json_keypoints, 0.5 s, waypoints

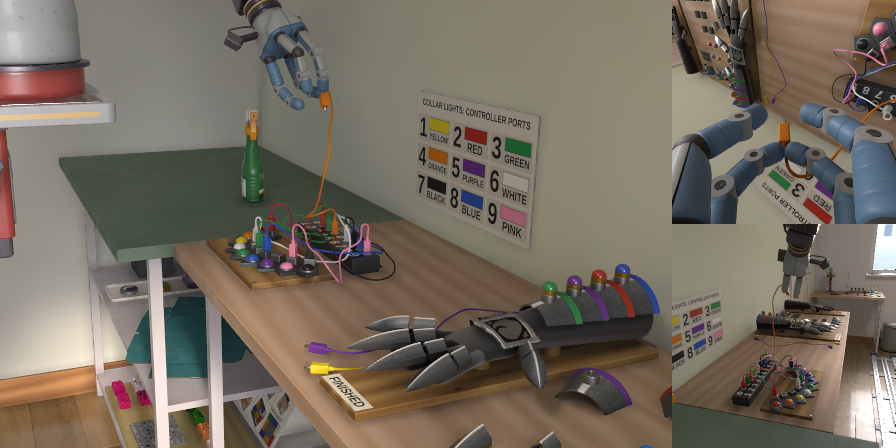R 580 82 308, 27 -61 -74, -3 77 -64, 26, tips 18 -21 146, 18 21 147, -18 8 144, -18 -7 144. Base. Camera 81 -1144 451, 39 88 -26, 92 -40 1
{"arm": {"points": [546.8, 155.2, 397.0, 580.4, 64.2, 322.7, 579.0, 99.8, 292.9], "thumb": [18.4, -21.1, 146.5], "index": [18.4, 21.4, 146.7], "middle": [-18.4, 7.8, 143.5], "ring": [-18.4, -7.2, 143.6]}, "base": [0.0, 0.0, 0.000]}

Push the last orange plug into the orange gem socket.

{"arm": {"points": [525.1, 227.5, 395.1, 565.9, 148.3, 311.4, 576.9, 188.5, 291.5], "thumb": [18.4, -20.8, 146.4], "index": [18.4, 21.5, 146.7], "middle": [-19.4, 0.7, 140.0], "ring": [-18.4, -2.7, 141.6]}, "base": [0.0, -0.2, 0.000]}
